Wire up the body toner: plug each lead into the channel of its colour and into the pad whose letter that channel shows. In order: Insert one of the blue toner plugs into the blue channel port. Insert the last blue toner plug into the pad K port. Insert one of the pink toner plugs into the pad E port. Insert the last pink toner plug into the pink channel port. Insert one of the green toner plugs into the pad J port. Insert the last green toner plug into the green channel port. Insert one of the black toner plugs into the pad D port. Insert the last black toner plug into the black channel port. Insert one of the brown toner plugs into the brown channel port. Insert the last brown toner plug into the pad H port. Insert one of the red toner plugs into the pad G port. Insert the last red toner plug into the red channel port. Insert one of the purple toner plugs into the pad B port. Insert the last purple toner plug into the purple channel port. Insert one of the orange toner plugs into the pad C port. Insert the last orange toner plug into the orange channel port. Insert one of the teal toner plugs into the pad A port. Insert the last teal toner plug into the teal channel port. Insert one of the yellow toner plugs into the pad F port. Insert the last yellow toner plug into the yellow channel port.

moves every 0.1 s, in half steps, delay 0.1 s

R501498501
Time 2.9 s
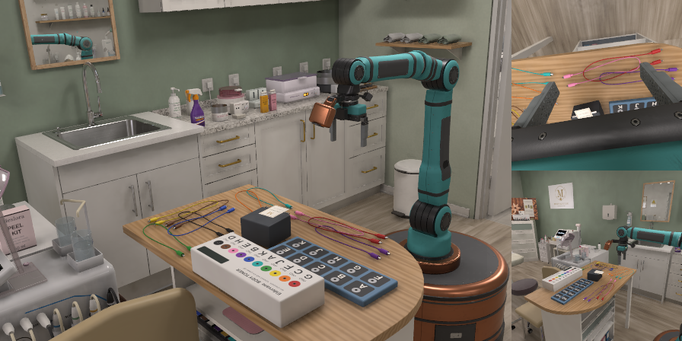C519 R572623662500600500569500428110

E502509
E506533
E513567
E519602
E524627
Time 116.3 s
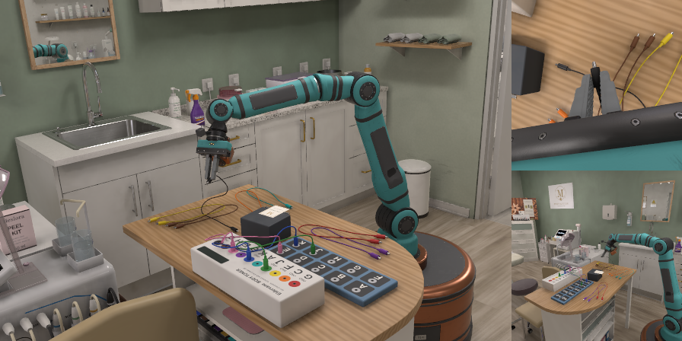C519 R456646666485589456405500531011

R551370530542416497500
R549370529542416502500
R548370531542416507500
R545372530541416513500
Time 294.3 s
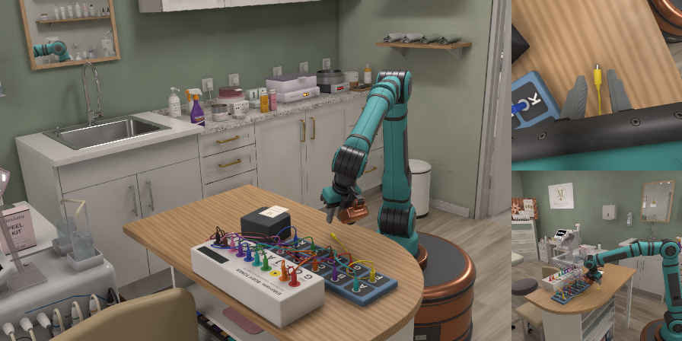C519 R553674621486591540594500535028

R499566496527520508500
R500560500515512504500
R500542502
R499524504502502500472
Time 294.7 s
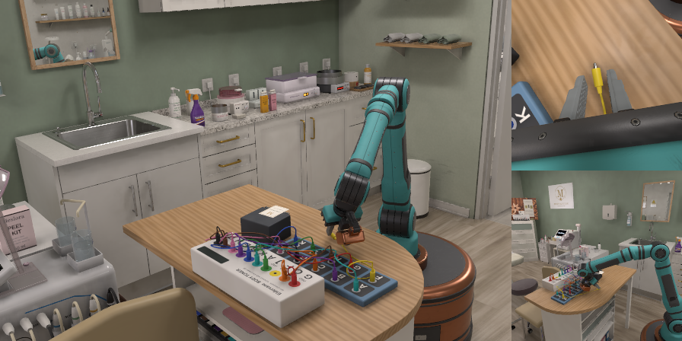C519 R553684620487581557598500522028

hold
hold
hold
hold
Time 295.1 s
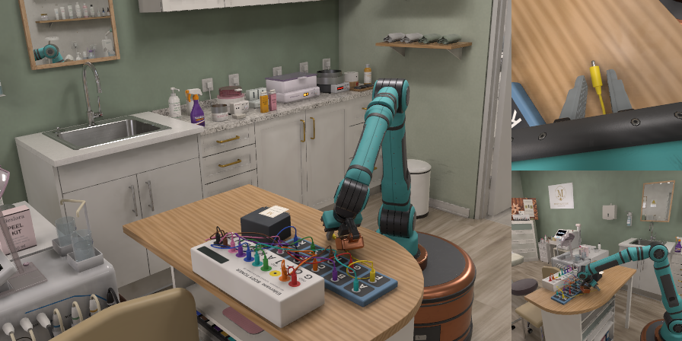C519 R553687620488581558598500521028

hold
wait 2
R502498502
R502486502
R502466502
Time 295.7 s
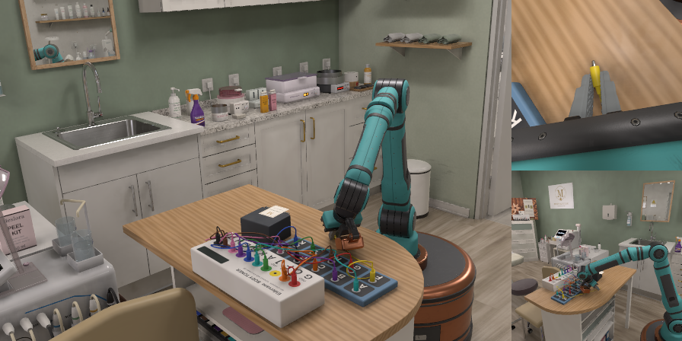C519 R553687620487581558598500521011

R500438502
R500420502
R500432502
hold
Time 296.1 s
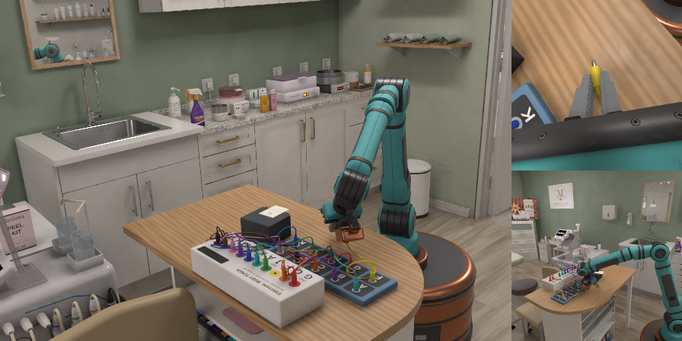C519 R553678620488581557598500521011

hold
hold
hold
R488488479486510497500
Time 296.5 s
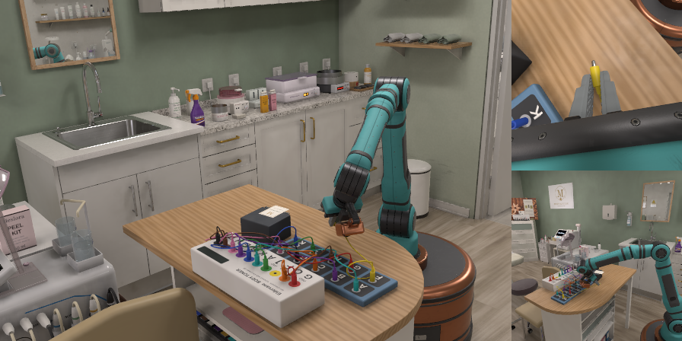C519 R553675620488581558598500521011

R478476452470520496500
R460462418450534494500
R450450396438542495500
R439444381430548499500
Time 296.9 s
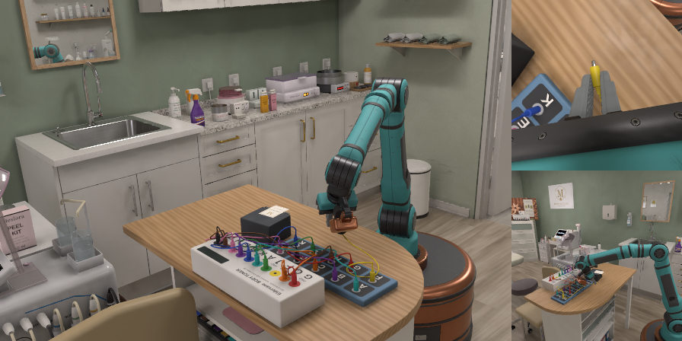C519 R549672612495589545599500510011

R435440375426550503500
R431438371424552509500
R430434370425552515500
R426430371426552520500
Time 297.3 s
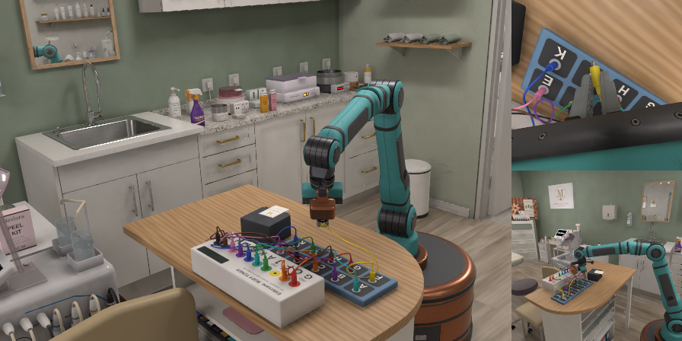C519 R538662590500600504598501480011

R425430373427552523500
R421428375427552529500
R420428378429552534500
R421432382433552541500
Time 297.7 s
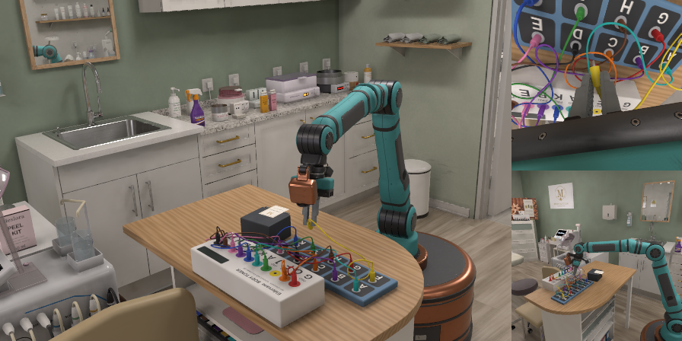C519 R526652570483594470588501453011

R423440389438552545500
R432458403442550546500
R443476423447546546500
R461498449459536541500
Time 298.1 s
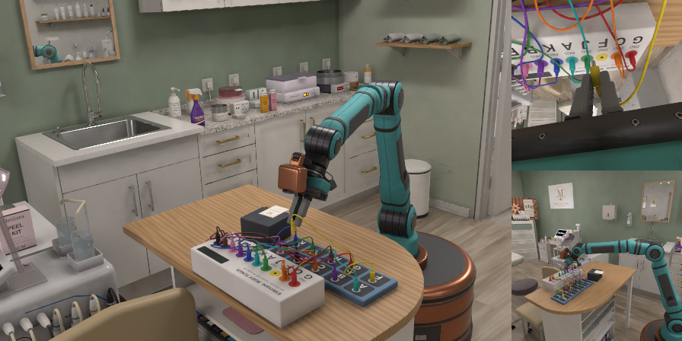C519 R515645556456577454574501432011

R478514469469528534500
R491516486480516522500
hold
R500502500
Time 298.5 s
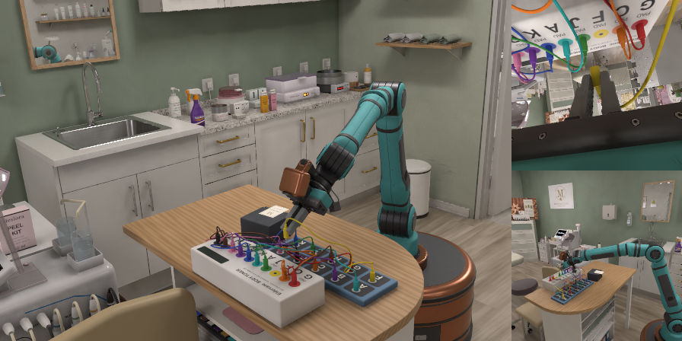C519 R511647550437560450563501422011

hold
hold
hold
R488498486
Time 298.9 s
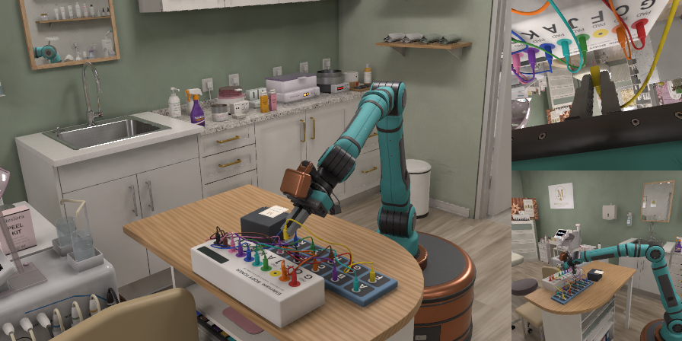C519 R511648550436558450562501422011

R475500467
R460510448
R454524438
R461544449
